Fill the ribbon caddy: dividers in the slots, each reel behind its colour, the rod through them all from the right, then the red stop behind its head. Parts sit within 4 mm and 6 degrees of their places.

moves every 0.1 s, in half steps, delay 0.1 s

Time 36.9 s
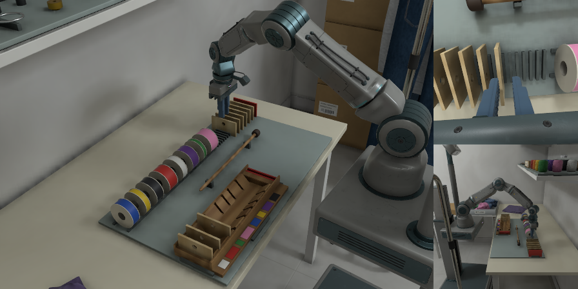C534 R503701587501600497447498415017e542598523

R498506504
R500502500
hold
hold
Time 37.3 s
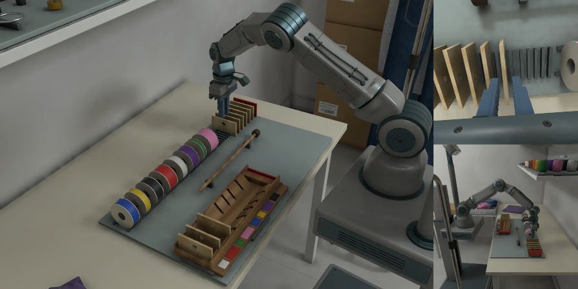C534 R503702587500600497447498415017e542598523

hold
R498518501
R500536503
R500546503
R500540500
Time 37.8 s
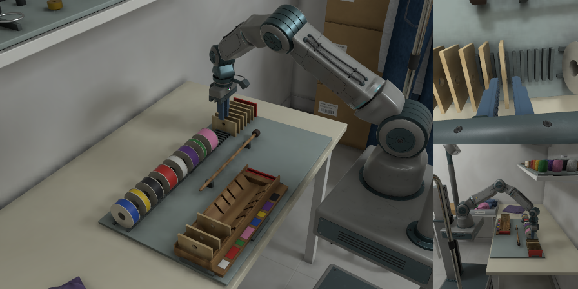C534 R503707588500600497447498415017e541602525

R500522500
R500508500
hold
R502500499502500499483
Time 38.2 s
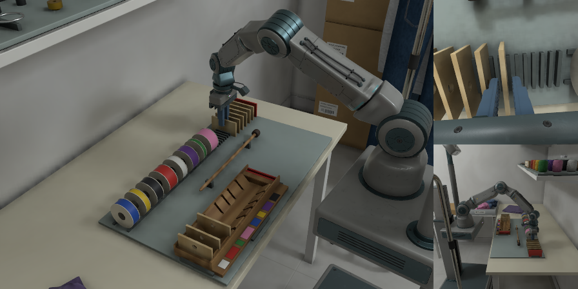C534 R503711588500600497447498415017e540603525

hold
hold
hold
hold
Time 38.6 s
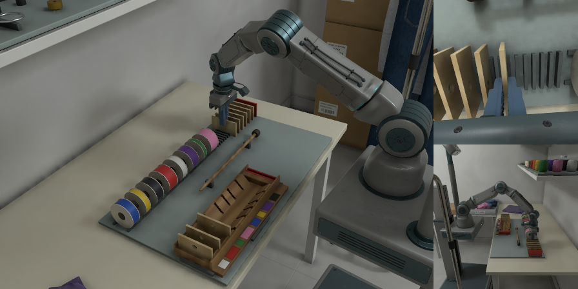C534 R503711588501600498447499415005e540603525

hold
R500478500
R499454498
R502428493e513460477
R505416481e517448467
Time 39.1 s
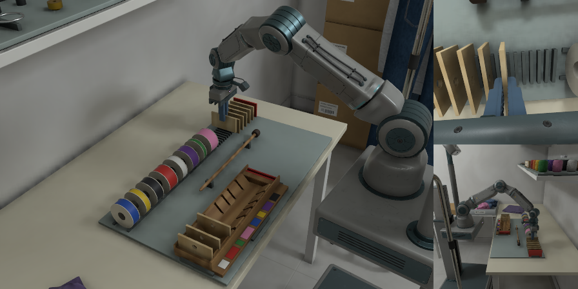C534 R503702587501600498448499415005e542598523

R513422452e522436450
R523442422e527430436
R524468403e526434429
R520488394e523444432
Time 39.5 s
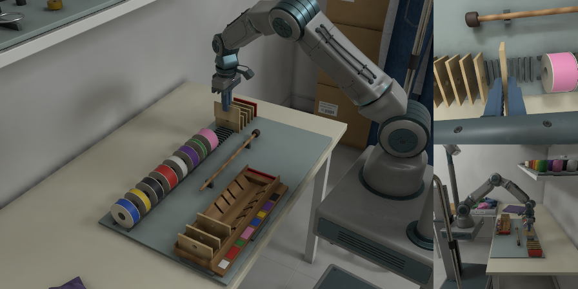C534 R507690573501600499448499415005e547584510

R511500390e519456433
R503502389e517464434
R495502388498500501500e517470437
R490504389
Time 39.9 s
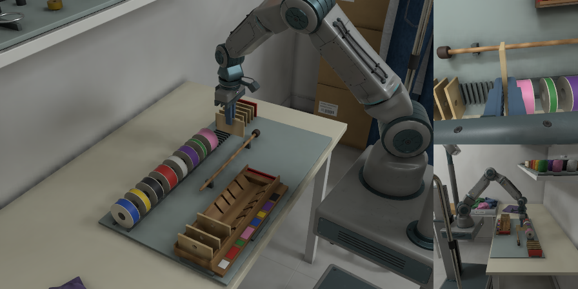C534 R508690549501600499448499415005e551576496

R489504390
R487506389
R487506389
R487504389
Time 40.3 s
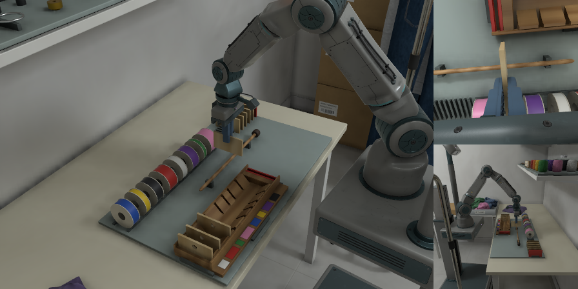C534 R506691526501600499448499415005e554572484

R489504390
R489504390e511496439
R486506390e509500440
R487506389
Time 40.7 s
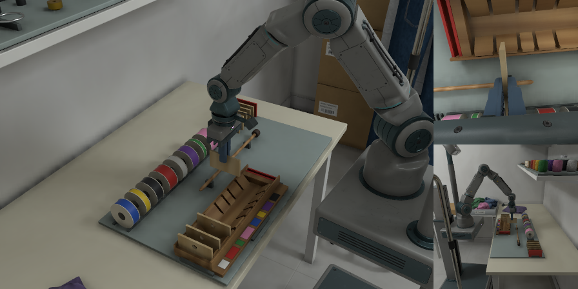C534 R503692502501600499448500415005e557571471

R487506389
R489506390
R488512393
R492516400
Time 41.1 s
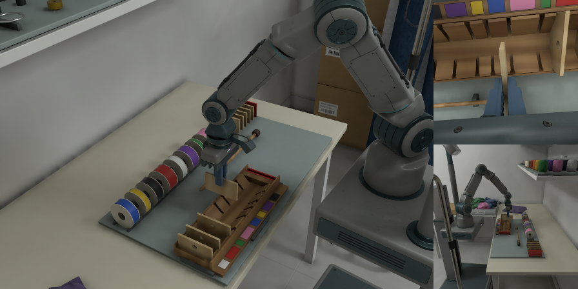C534 R501693482501600499448500415005e559571463

R495518418
R498516441
R497512470
R498508491
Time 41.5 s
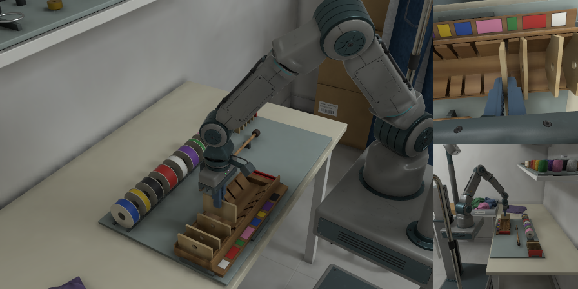C534 R500697466501600499448500415005e559574454

R500504500
hold
hold
R501510502
R501518502
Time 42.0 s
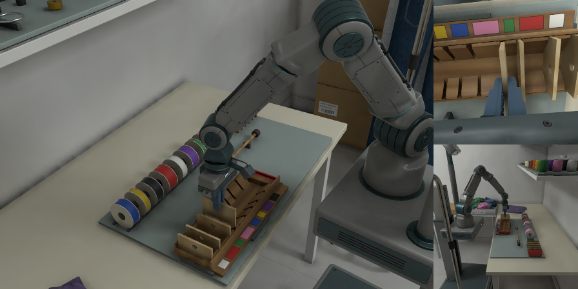C534 R500698466501600499448500415005e558574454

R500522500
R500520500
R500524500
R500530500e481518492
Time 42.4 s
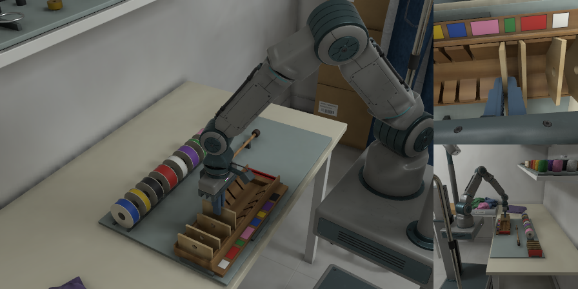C534 R500702466501600499448500415005e555576454

R500528500
R500520500
R501510502
hold
